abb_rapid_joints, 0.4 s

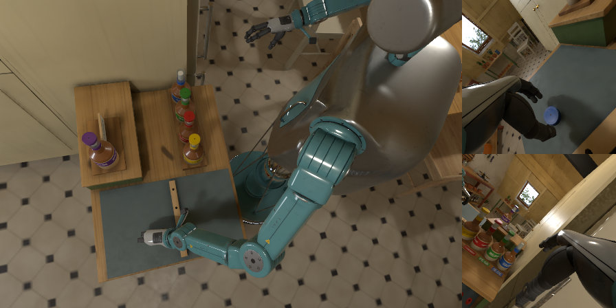R joints 0 72 -39 125 30 -7 22, 354 -201 332, 33 34 -88, 62 63 48, 96, tips 15 -12 123, 21 106 124, 4 106 125. L joints -15 44 -11 65 9 -21 63, 269 567 58, -1 -1 -100, -78 -62 1, 64, tips 15 -7 124, 24 -86 125, 6 -86 125. Torso joints 547. Base. Camera 165 535 1194, 4 -33 -94, -83 -54 15
T_ROB_R: MoveAbsJ [0.2,72.0,-38.7,125.3,30.0,-6.7,21.9], vmax, fine, tool0;
T_ROB_R: g_MoveTo 96.0;
T_ROB_R: Set_thumb [15.0,-12.1,123.1];
T_ROB_R: Set_index [21.2,105.7,124.2];
T_ROB_R: Set_middle [4.1,106.4,125.3];
T_ROB_L: MoveAbsJ [-15.4,44.0,-10.5,64.8,8.7,-21.0,62.9], vmax, fine, tool0;
T_ROB_L: g_MoveTo 63.7;
T_ROB_L: Set_thumb [14.8,-7.3,124.2];
T_ROB_L: Set_index [23.8,-85.7,124.9];
T_ROB_L: Set_middle [6.4,-86.3,124.8];
Set_torso [547.4];
Set_base [0.0,0.0,0.0];

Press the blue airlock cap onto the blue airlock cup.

T_ROB_R: MoveAbsJ [0.3,71.9,-38.8,125.2,30.1,-6.7,21.8], vmax, fine, tool0;
T_ROB_R: Set_thumb [15.0,-12.0,123.1];
T_ROB_R: Set_index [21.2,105.6,124.3];
T_ROB_R: Set_middle [4.0,106.3,125.3];
T_ROB_L: MoveAbsJ [-12.8,42.4,-11.6,60.4,8.0,-18.9,62.0], vmax, fine, tool0;
T_ROB_L: g_MoveTo 54.8;
T_ROB_L: Set_thumb [14.8,-14.3,124.2];
T_ROB_L: Set_index [23.8,-78.7,124.9];
T_ROB_L: Set_middle [6.4,-81.3,124.8];
